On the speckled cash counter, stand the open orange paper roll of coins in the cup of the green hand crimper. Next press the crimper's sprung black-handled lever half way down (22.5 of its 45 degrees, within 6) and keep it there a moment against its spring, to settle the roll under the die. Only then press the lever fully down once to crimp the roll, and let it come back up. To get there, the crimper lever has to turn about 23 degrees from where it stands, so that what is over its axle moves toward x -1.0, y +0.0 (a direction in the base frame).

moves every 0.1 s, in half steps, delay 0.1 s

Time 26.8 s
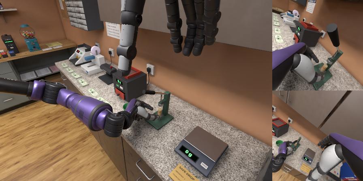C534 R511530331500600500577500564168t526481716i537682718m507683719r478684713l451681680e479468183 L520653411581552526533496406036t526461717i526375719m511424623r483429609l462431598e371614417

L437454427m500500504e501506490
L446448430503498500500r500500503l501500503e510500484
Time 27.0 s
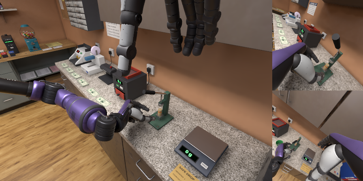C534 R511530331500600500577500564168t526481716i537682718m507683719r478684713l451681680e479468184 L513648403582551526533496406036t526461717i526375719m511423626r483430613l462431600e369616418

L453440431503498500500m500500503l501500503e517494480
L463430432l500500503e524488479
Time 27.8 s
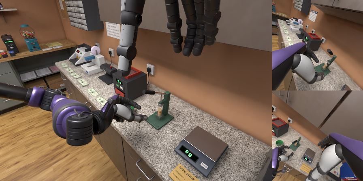C534 R511530331500600500577500564168t526481716i537682718m507683719r478684713l451681680e479468184 L500624383581553526533497406036t526461717i526375719m511424630r483430615l463431604e372620407

L498418459506498491500e505542407
L508402460e518516411
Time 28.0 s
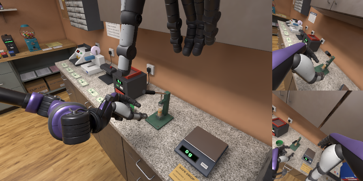C534 R511530331500600500577500564168t526481716i537682718m507683719r478684713l451681680e479468184 L500617379581552526532498405036t526461717i526375719m511424630r483430615l463431604e371626399

L517400469506496491500e529490428
L528402488e538466459
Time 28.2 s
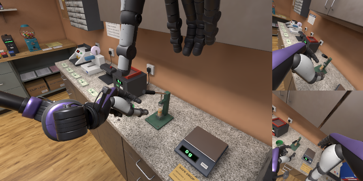C534 R511530331500600500577500564168t526481716i537682718m507683719r478684713l451681680e479468184 L501606376582552526532498405036t526461717i526375719m511424630r483430615l463431604e373628389

L538406507506496491500e542446494
L550416529e544422538
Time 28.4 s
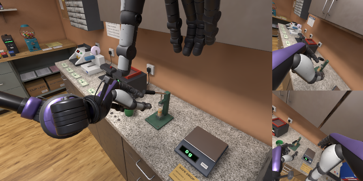C534 R511530331500600500577500564168t526481716i537682718m507683719r478684713l451681680e479468184 L505596375582550528533499406036t526461717i526375719m511424630r483430615l463431604e378624384

L556430543e540406570
L560446562503502494500e529402590
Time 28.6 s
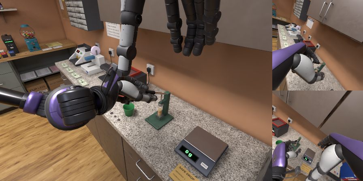C534 R511530331500600500577500564168t526481716i537682718m507683719r478684713l451681680e479468184 L511588379582548530535499406036t526461717i526375719m511424630r483430615l463431604e383615385

L560462570e518404593
L567480574e509408588
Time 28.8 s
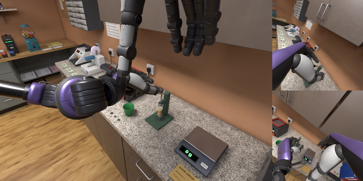C534 R511530331500600500577500564168t526481716i537682718m507683719r478684713l451681680e479468183 L516584383582547532536500407036t526461717i526375719m511424630r483430615l463431604e388604393

L570496571500506497500e506414573
L570516569e505418561
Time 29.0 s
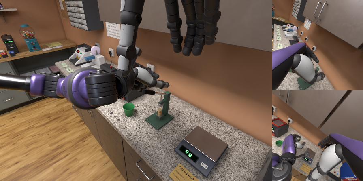C534 R511530331500600500577500564168t526481716i537682718m507683719r478684713l451681680e479468183 L526582393583545532536500407036t526461717i526375719m511424630r483430615l463431604e390594401

L567530560e505426544
L551528548499506501500e505440530
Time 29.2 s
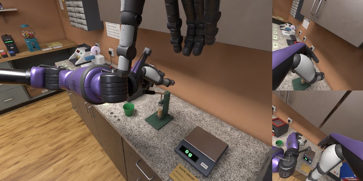C534 R511530331500600500577500564168t526481716i537682718m507683719r478684713l451681680e479468183 L534585400584544532536501407036t526461717i526375719m511424630r483430615l463431604e391585406

L530518529e503456520
L509506514e500474514
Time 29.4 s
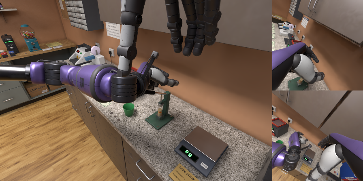C534 R511530331500600500577500564168t526481716i537682718m507683719r478684713l451681680e479468183 L539588404584543532535501406036t526461717i526375719m511424630r483430615l463431604e392578409

L499498504e500488506
hold
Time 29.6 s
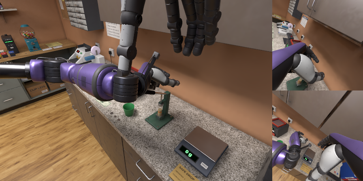C534 R511530331500600500577500564168t526481716i537682718m507683719r478684713l451681680e479468183 L541589406585543531534501406036t526461717i526375719m511424630r483430615l463431604e392575410

L499498499
hold
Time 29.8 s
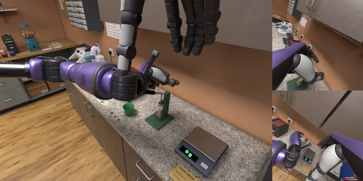C534 R511530331500600500577500564168t526481716i537682718m507683719r478684713l451681680e479468183 L541589406584544530534500406036t526461717i526375719m511424630r483430615l463431604e391575411

hold
hold
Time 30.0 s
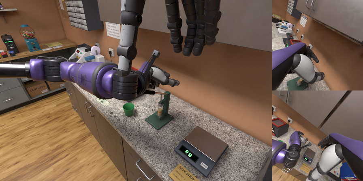C534 R511530331500600500577500564168t526481716i537682718m507683719r478684713l451681680e479468183 L541589406584545530533500406036t526461717i526375719m511424630r483430615l463431604e391575412

L496496496
hold
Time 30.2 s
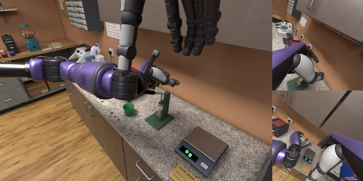C534 R511530331500600500577500564168t526481716i537682718m507683719r478684713l451681680e479468183 L541589406584545530533500406036t526461717i526375719m511424630r483430615l463431604e391575412

hold
hold
